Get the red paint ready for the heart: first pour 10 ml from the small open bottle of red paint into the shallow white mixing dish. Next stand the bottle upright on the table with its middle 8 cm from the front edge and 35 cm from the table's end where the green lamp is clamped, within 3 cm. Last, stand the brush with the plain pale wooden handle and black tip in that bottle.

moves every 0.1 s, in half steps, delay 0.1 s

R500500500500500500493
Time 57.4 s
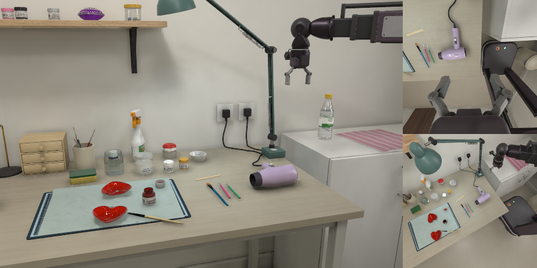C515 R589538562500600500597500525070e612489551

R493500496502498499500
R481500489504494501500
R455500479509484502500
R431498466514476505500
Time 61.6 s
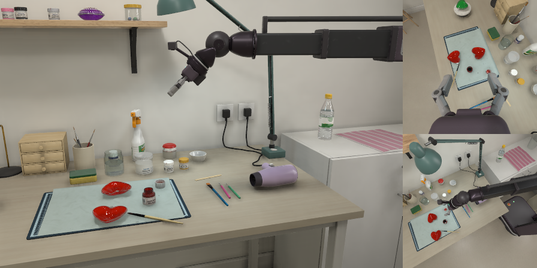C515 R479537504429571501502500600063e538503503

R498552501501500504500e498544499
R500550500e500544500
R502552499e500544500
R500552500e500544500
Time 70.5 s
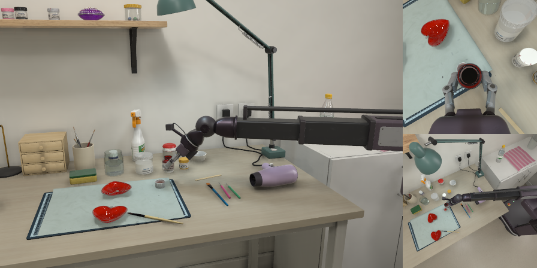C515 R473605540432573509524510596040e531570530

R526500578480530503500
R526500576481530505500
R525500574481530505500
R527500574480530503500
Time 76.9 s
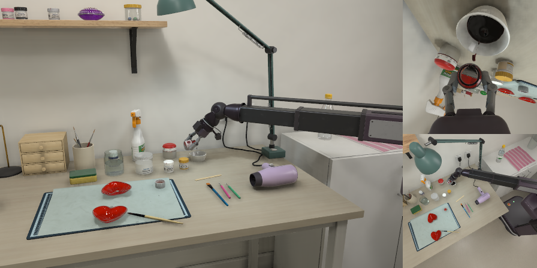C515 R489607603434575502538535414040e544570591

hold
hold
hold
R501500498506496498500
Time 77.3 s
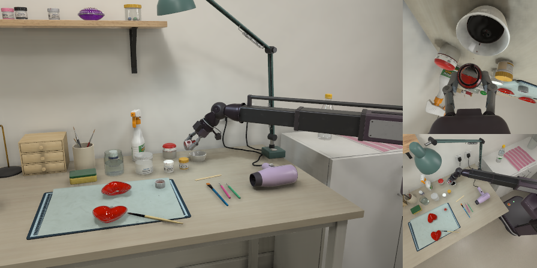C515 R489607603434575502538535414040e544570591

R501500498512490499500
R501500496520482499500
R503500495526478497500
R502498493529476499500
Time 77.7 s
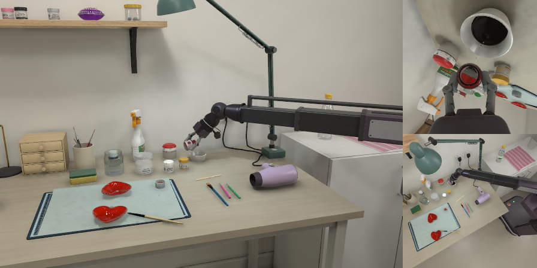C515 R489607602434575504546544423040e544570589

R502498493529476499500
R503498495526476497500
R503498495528476497500
R503498495528476497500
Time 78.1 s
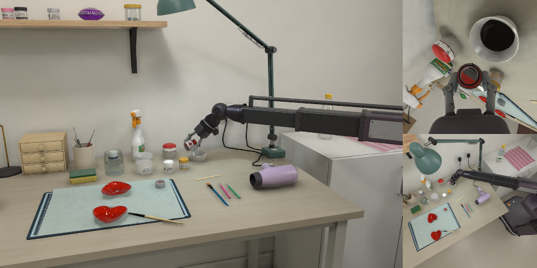C515 R490607601434575508559558444040e544570586

R503498495528476497500
R505498495526474497500
R506498492524472498500
R508496483522472498500
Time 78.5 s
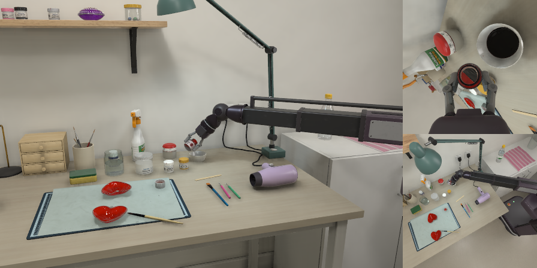C515 R491606600434574511569566469040e545570584

R510496475522472498500
R513496464522470498500
R517496452522470498500
R519496439522472498500
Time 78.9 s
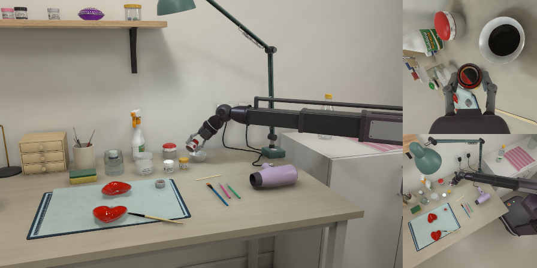C515 R493606593432573509573568497040e548570579

R523498430522472498500
R526500423522470498500
R526500419522470498500
R526500417522470498500
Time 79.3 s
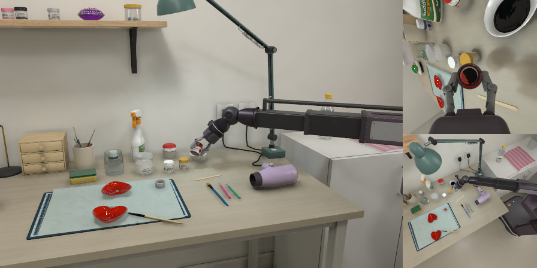C515 R498605577432573507572565525040e554570567

R526500419522470498500
R526500419522472498500
R526500419523472500500
R528500418523470500500
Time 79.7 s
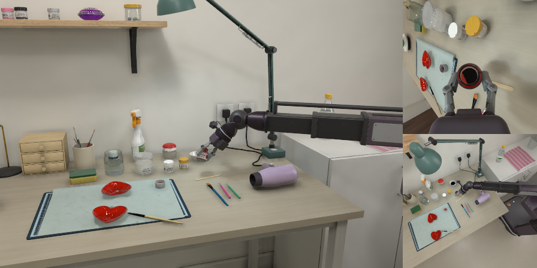C515 R504605559431573505564557551040e561570551

R528500418522470498500
R530500418522470498500
R530500418522470498500
R531500420522472498500
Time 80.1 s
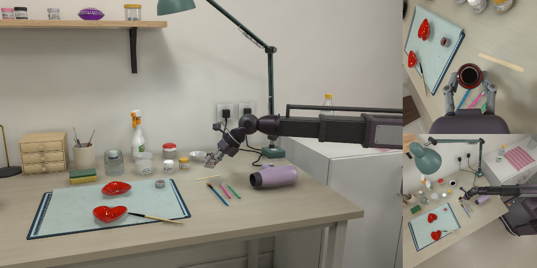C515 R510605541431572502550546573040e568570536

R531500420523472500500
R533498421523470500500
R535498421523470500500
R538500422523472500500
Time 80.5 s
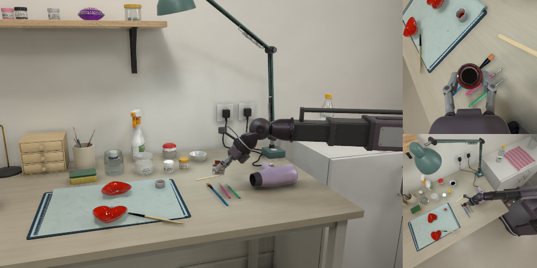C515 R517605523431572500532531589040e575570522

R540500424523472500500
R540500424523470500500
R541500425523470500500
R543500425523470500500
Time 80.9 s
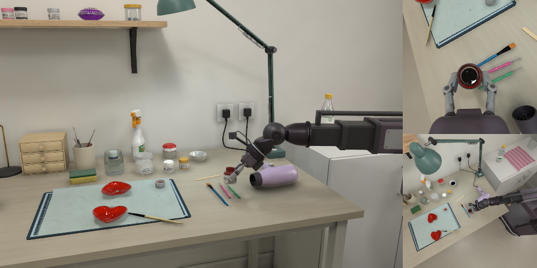C515 R526605506431572497511514598040e584570508

R543500427521472501500
R539500436515480500500
R532500446506490500500
R523500463502496499500
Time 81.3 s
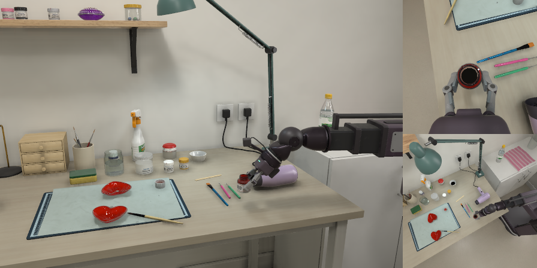C515 R535605491431572495494500600040e593570496

R515500478
R506498490
hold
R500500500
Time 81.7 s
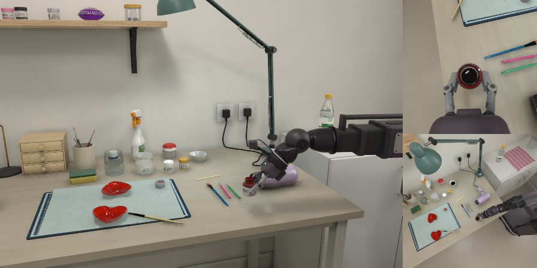C515 R537605486431573495493500600040e596570491

hold
hold
hold
R500506500e500508500
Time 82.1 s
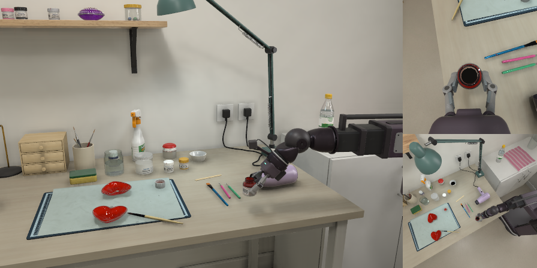C515 R538605486432573495493500600040e596570491

R500520500e500522500
R500538500e500536500
R500550500e498544499
R500554500e496544499
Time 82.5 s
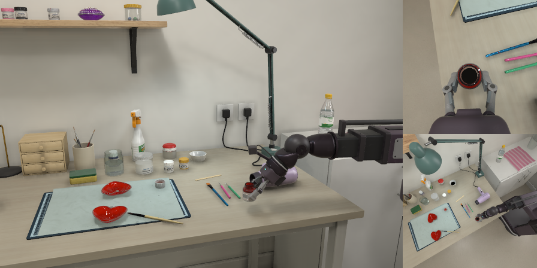C515 R538611486432573495493500600040e596574491

R500552500e498544501
R500542500e502544499
R500526500e504532501
hold
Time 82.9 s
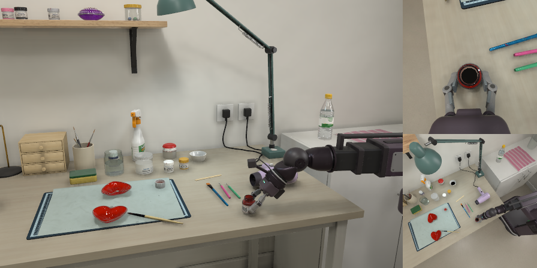C515 R537621486431573495493500600040e596584491

hold
hold
hold
R501502502500500500516
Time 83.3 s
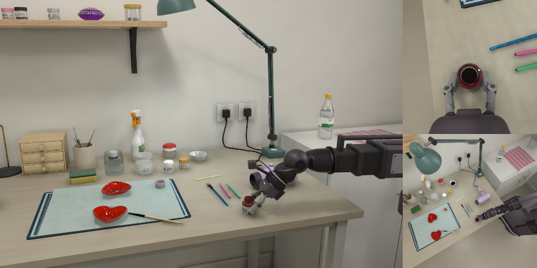C515 R537621486431572495493500600040e596586491

hold
hold
hold
hold
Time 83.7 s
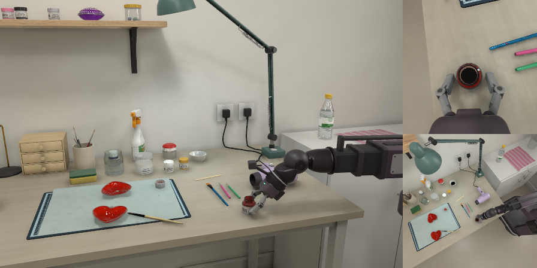C515 R538621486431572495493500600056e596586491

hold
R500494500
R500482500e499480498
R500466500e500468500
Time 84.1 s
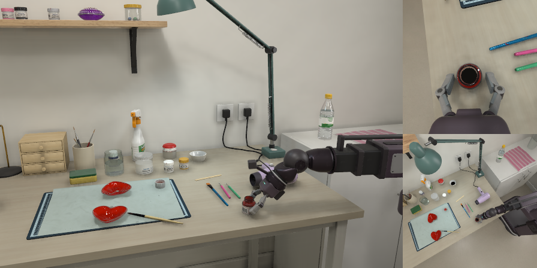C515 R537620486431572495493500600056e596585491

R500454500e502458499
R500450500e502456499
R500456500e498456501
R500472500e498470501
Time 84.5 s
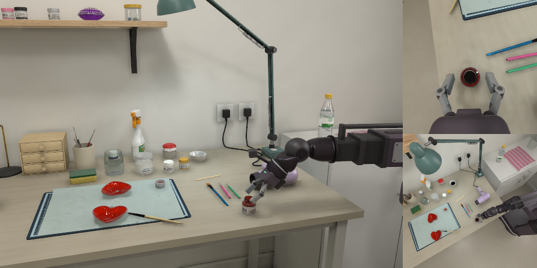C515 R537611486431572495493500600056e596577491

hold
hold
R485502498500502500471
R467500494500506500500
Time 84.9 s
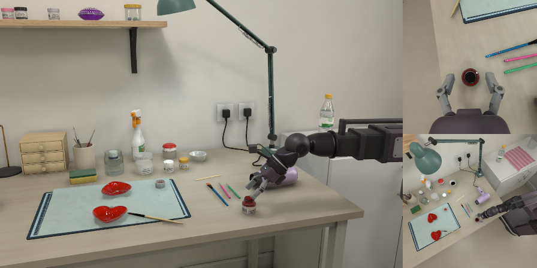C515 R537609486431572495493500600056e596573491

R437500489499510498500
R414500485499516498500
R400502482502518499500
R400502482502518499500
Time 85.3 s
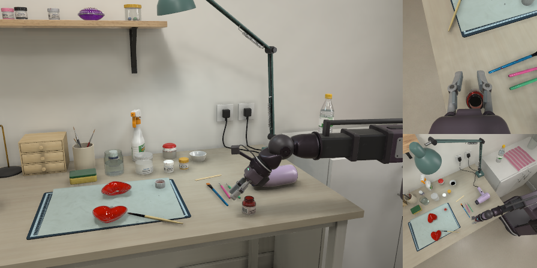C515 R522609483432573501502500600027e583573487

R402500482499518498500
R403500484499516498500
R400500482500516500500
R402502482500518500500
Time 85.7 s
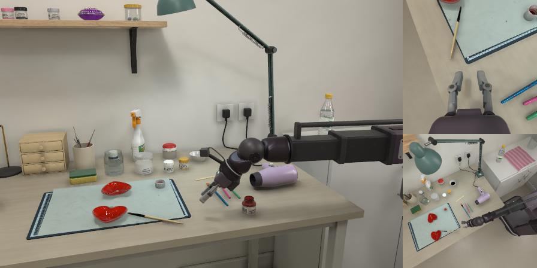C515 R500609480434574510515500599027e560573479

R402502482500518500500
R405500483500516500500
R418500486500514500500
R437500487500512500500
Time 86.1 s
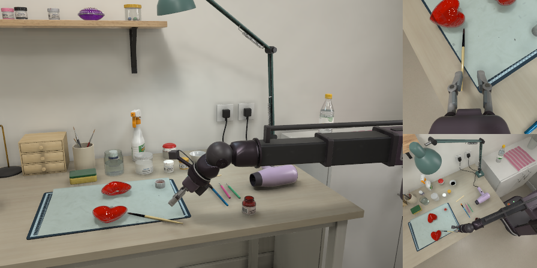C515 R479610476436574519528500596027e538573472

R458500490500508500500
R476500494500504500500
R489500499
hold
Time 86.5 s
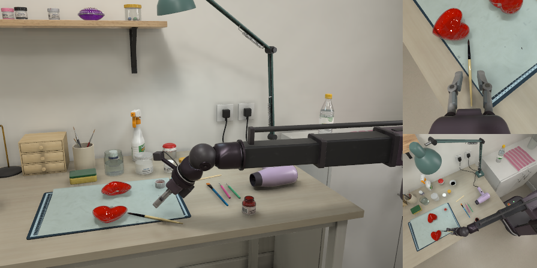C515 R471610474437575522533500594027e526573468

hold
hold
hold
hold
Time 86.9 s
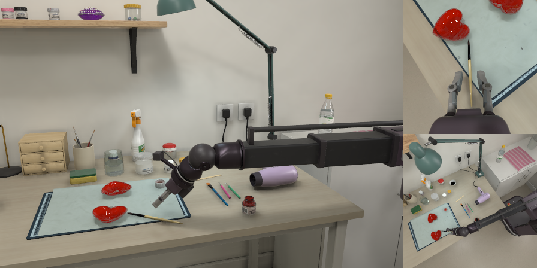C515 R471610474437575522533500594027e526573468

hold
R500504500
R500518500e500518500
R500534500e500534500
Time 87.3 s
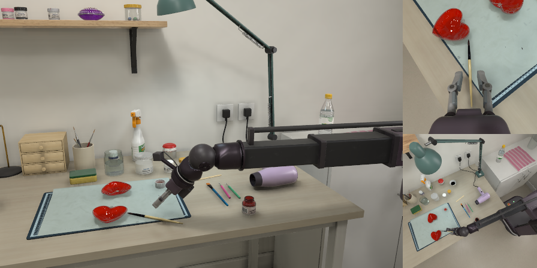C515 R471610474437575522533500594027e526574468

R500546500e498542501
R500546500e498544501
R500538500e500540500
R500524500e500524500
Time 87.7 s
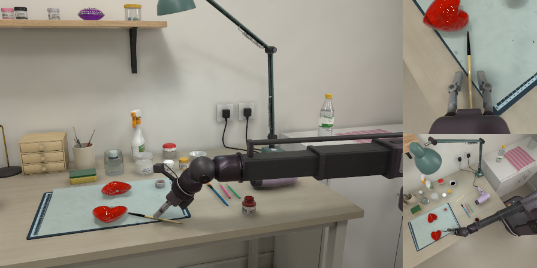C515 R471620474437575522533500594027e526582468

hold
hold
hold
hold
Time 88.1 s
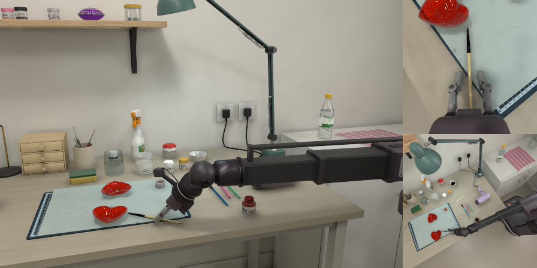C515 R471622474437574522533500594027e526585468

R500500500500500500473
hold
hold
hold
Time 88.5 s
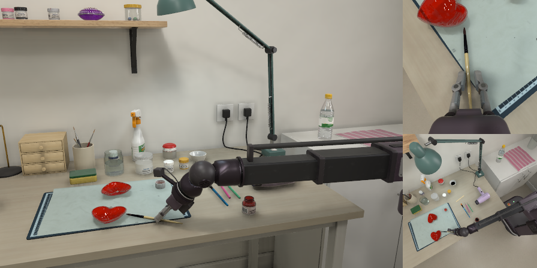C515 R471622474437575522533500594010e526585468

hold
hold
hold
hold
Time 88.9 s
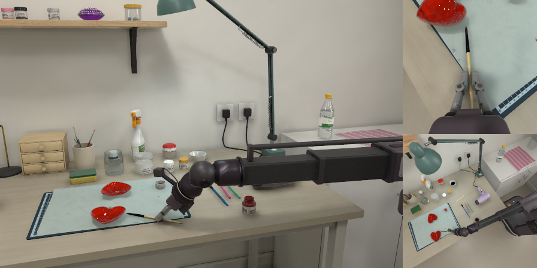C515 R471622474437575522533500594006e526585468

hold
hold
R501494502e498494501
R501482502e498482501
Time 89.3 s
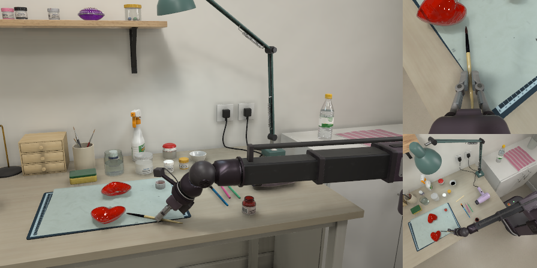C515 R471622474437575522533500594006e526585468

R500468500e498468501
R500456500e499460498
R500446500e503456497
R500444500e504456499
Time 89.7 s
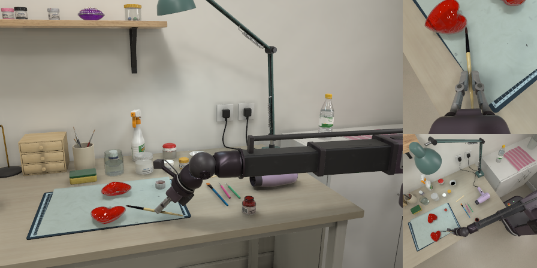C515 R471614474437574522533500594006e526579468

R500446500e502456499
R500446500e502456499
R500448500e500456500
R500448500e500456500
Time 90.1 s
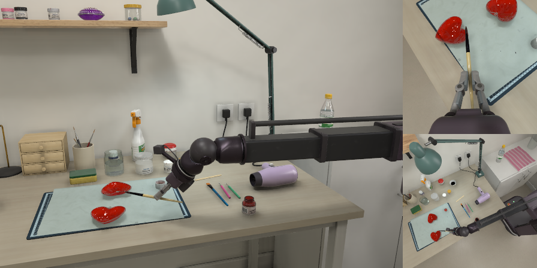C515 R471604474436573522533500594006e527569468

R499448502e500456500
R501448502e500456500
R500448500e500456500
R500448500e500456500
